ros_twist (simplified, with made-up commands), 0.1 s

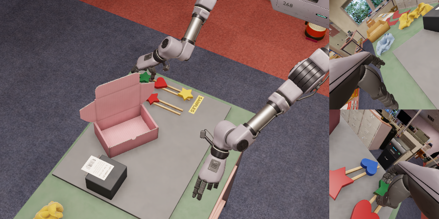R 217 -556 34, 0 -1 -100, 38 -92 1, 41, tips 15 20 124, 23 74 125, 5 78 125, -11 40 66, -27 38 60. L 624 -91 107, 0 0 -100, -100 0 0, 96, tips 15 12 123, 26 -105 124, 5 -106 125, -11 -40 66, -27 -37 59. Base. Camera 1505 107 1595, -58 -25 -77, -45 89 6

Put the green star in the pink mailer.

right_twist: {linear: {x: 0.000, y: 0.000, z: 0.000}, angular: {x: 0.00, y: 0.00, z: 0.00}}
right_gripper: {position: 0.039}
right_thumb: {thumb_x: 0.000, thumb_y: -0.033, thumb_z: 0.000}
right_index: {index_x: -0.001, index_y: 0.047, index_z: 0.000}
right_middle: {middle_x: 0.000, middle_y: 0.000, middle_z: 0.000}
right_ring: {ring_x: 0.000, ring_y: 0.000, ring_z: 0.000}
right_little: {little_x: 0.000, little_y: 0.000, little_z: 0.000}
left_twist: {linear: {x: 0.000, y: 0.000, z: 0.000}, angular: {x: 0.00, y: 0.00, z: 0.00}}
left_gripper: {position: 0.096}
left_thumb: {thumb_x: 0.000, thumb_y: 0.000, thumb_z: 0.000}
left_index: {index_x: 0.000, index_y: 0.000, index_z: 0.000}
left_middle: {middle_x: 0.000, middle_y: 0.000, middle_z: 0.000}
left_ring: {ring_x: 0.000, ring_y: 0.000, ring_z: 0.000}
left_little: {little_x: 0.000, little_y: 0.000, little_z: 0.000}
cmd_vel: {linear: {x: 0.000, y: 0.000}, angular: {z: 0.00}}
